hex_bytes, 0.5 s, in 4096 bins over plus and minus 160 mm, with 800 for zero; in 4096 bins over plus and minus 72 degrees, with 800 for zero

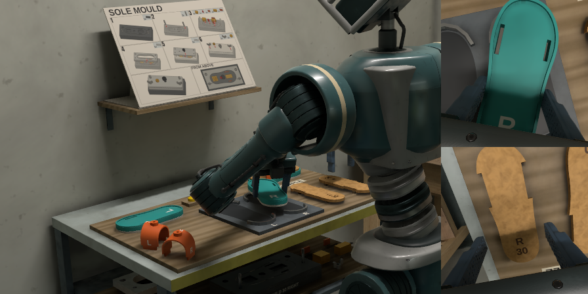R 331 583 2010, 0 100 -1, -77 -1 -64, 76. L 107 591 1819, -9 92 38, 98 1 21, 70. Base. Camera 661, -1 25 97, 100 4 0

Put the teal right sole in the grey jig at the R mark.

8008008008008008004F285F94289691E80E5906EC800800800
